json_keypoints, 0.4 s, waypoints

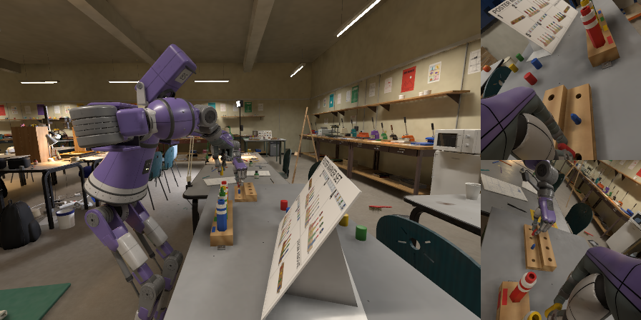R 437 -124 1032, 2 4 -100, 37 93 4, 1, tips 16 34 124, 16 57 126, 7 44 66, -10 41 59. L 437 233 883, 0 0 -100, -62 79 0, 1, tips 15 -35 125, 16 -57 126, 7 -44 67, -10 -41 60. Base. Camera 642 -903 1181, -17 97 -15, 99 17 -1
{"right": {"points": [435.0, -128.4, 1151.5, 433.0, -133.5, 1031.1, 441.0, -113.6, 1032.1], "thumb": [16.2, 34.2, 124.4], "index": [16.2, 56.9, 126.0], "middle": [6.7, 44.4, 66.3], "ring": [-9.8, 41.4, 58.9]}, "left": {"points": [437.4, 232.7, 1002.6, 430.4, 241.1, 882.6, 443.4, 224.6, 882.5], "thumb": [14.6, -34.5, 124.6], "index": [15.8, -56.9, 126.1], "middle": [6.8, -44.2, 67.1], "ring": [-9.9, -41.1, 59.8]}, "base": [0.0, 0.0, 0.000]}

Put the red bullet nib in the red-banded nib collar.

{"right": {"points": [434.8, -120.1, 1130.0, 433.8, -123.4, 1009.7, 441.2, -104.9, 1010.8], "thumb": [15.2, 40.2, 123.5], "index": [17.0, 50.4, 123.1], "middle": [6.7, 43.9, 66.9], "ring": [-9.8, 40.9, 59.1]}, "left": {"points": [437.4, 232.5, 1002.5, 430.7, 240.5, 882.5, 443.1, 224.7, 882.4], "thumb": [15.0, -42.0, 122.7], "index": [16.9, -49.2, 123.8], "middle": [6.7, -44.1, 66.9], "ring": [-9.9, -41.1, 59.7]}, "base": [-0.1, 0.0, 0.000]}
